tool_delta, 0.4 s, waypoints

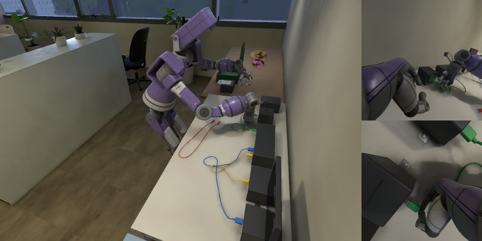R 431 783 1170, 28 45 85, -16 89 -42, 0, tips 17 35 107, 19 51 108, 6 44 64, -10 42 56. L 429 676 1397, -39 60 -70, -77 21 61, 9, tips 18 -30 106, 18 -64 108, 6 -44 74, -10 -40 66. Base. Camera 817, -3 57 82, 100 6 0

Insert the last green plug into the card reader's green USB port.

R509500500503499499501t502513492i503489492m500500500r500500500 L500500500500500500501t500501500i500500500m500500500r500500500 B500500500
